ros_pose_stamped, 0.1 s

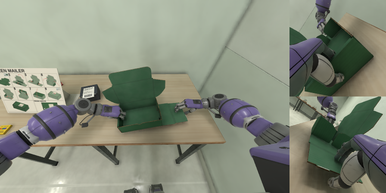R 414 -292 39, 13 48 -87, 23 84 50, 46, tips 15 16 124, 23 78 125, 7 77 125, -10 40 66. L 420 94 43, 21 -29 -93, 12 96 -27, 5, tips 15 -35 123, 23 -56 124, 6 -55 124, -10 -44 55. Base. Camera 85 -10 572, 68 -9 -73, -14 -99 0
right_pose: {position: {x: 0.4145, y: -0.2916, z: 0.0390}, orientation: {x: 0.128, y: 0.957, z: 0.257, w: 0.033}}
right_gripper: {position: 0.0461}
right_thumb: {thumb_x: 0.0150, thumb_y: 0.0163, thumb_z: 0.1245}
right_index: {index_x: 0.0232, index_y: 0.0775, index_z: 0.1253}
right_middle: {middle_x: 0.0069, middle_y: 0.0773, middle_z: 0.1250}
right_ring: {ring_x: -0.0100, ring_y: 0.0400, ring_z: 0.0658}
left_pose: {position: {x: 0.4200, y: 0.0940, z: 0.0429}, orientation: {x: 0.046, y: 0.982, z: -0.142, w: 0.115}}
left_gripper: {position: 0.0050}
left_thumb: {thumb_x: 0.0145, thumb_y: -0.0353, thumb_z: 0.1232}
left_index: {index_x: 0.0230, index_y: -0.0559, index_z: 0.1241}
left_middle: {middle_x: 0.0055, middle_y: -0.0546, middle_z: 0.1237}
left_ring: {ring_x: -0.0102, ring_y: -0.0439, ring_z: 0.0554}
base: {forward: 0.0000, left: 0.0000, turn_left: 0.000}

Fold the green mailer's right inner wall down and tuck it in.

right_pose: {position: {x: 0.4187, y: -0.2803, z: 0.0553}, orientation: {x: 0.124, y: 0.957, z: 0.259, w: 0.032}}
right_gripper: {position: 0.0460}
right_thumb: {thumb_x: 0.0149, thumb_y: 0.0161, thumb_z: 0.1242}
right_index: {index_x: 0.0230, index_y: 0.0783, index_z: 0.1251}
right_middle: {middle_x: 0.0059, middle_y: 0.0773, middle_z: 0.1250}
right_ring: {ring_x: -0.0100, ring_y: 0.0406, ring_z: 0.0651}
left_pose: {position: {x: 0.4192, y: 0.0914, z: 0.0316}, orientation: {x: 0.048, y: 0.987, z: -0.112, w: 0.103}}
left_gripper: {position: 0.0000}
left_thumb: {thumb_x: 0.0165, thumb_y: -0.0521, thumb_z: 0.1175}
left_index: {index_x: 0.0221, index_y: -0.0521, index_z: 0.1223}
left_middle: {middle_x: 0.0059, middle_y: -0.0494, middle_z: 0.1209}
left_ring: {ring_x: -0.0100, ring_y: -0.0429, ring_z: 0.0562}
